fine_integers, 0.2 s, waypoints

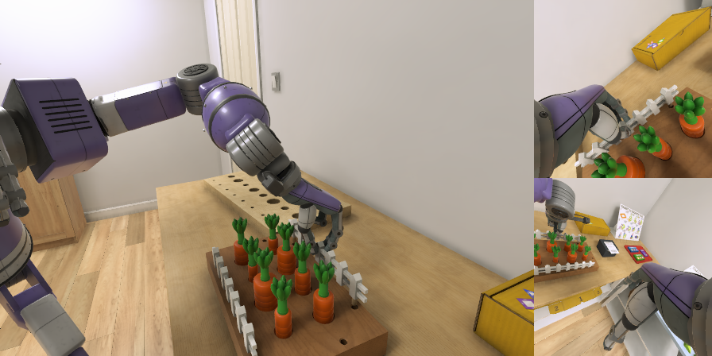R 355 16 282, 0 0 -100, 100 0 0, 96, tips 15 -12 123, 21 106 124, 4 106 125, -13 107 122. L 600 365 98, 0 1 -100, -65 -76 0, 6, tips 15 -36 124, 24 -58 125, 7 -58 125, -11 -43 56. Base. Camera 781 -59 391, -53 78 -32, 84 55 -5
35492,1592,28235,22206,22209,6,9600,1494,-1202,12307,2112,10563,12425,395,10632,12533,-1255,10667,12163,59960,36516,9794,-29402,10903,18,645,1508,-3649,12416,2423,-5762,12495,660,-5827,12491,-1073,-4264,5587,0,0,0

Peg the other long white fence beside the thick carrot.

35492,1597,28235,22204,22209,5,9600,1492,-1200,12307,2112,10562,12425,393,10631,12533,-1256,10666,12164,59963,36503,8924,-29393,10909,9,0,1547,-4739,12080,2299,-5236,12315,626,-5302,12267,-1076,-4267,5580,-5,-16,2
